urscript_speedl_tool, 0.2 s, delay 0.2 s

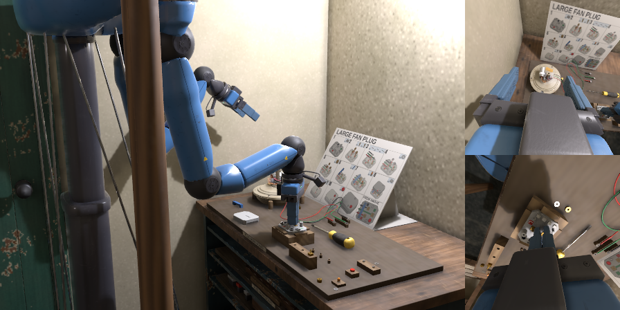R 173 559 1515, 1 100 -1, 35 0 94, 7. L 53 290 1890, 70 64 32, 41 0 -91, 94. Base. Camera 638, 0 23 97, 100 2 0

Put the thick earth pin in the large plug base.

speedl(in_tool([-0.002, -0.005, -0.043, 0.00, 0.00, 0.04]), a=5) # right
rq_move(208) # right
speedl(in_tool([0.000, 0.000, 0.000, 0.00, 0.00, 0.00]), a=5) # left
rq_move(0) # left
set_base([0.000, 0.000, 0.00])
